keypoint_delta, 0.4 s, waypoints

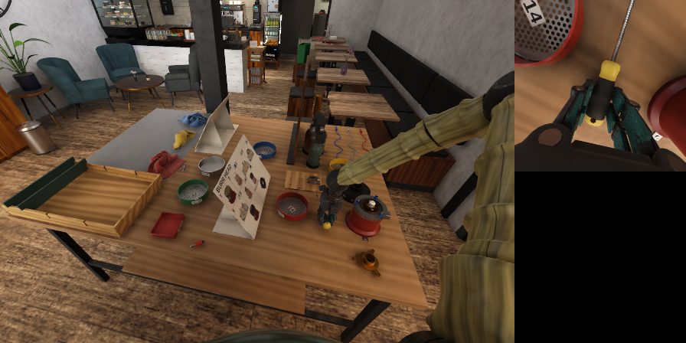R 302 771 593, 0 100 0, 100 0 0, 32. Base. Head -16 40. Camera 818, 0 64 77, 100 0 0

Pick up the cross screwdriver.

R500513500532500501468500501 E500500
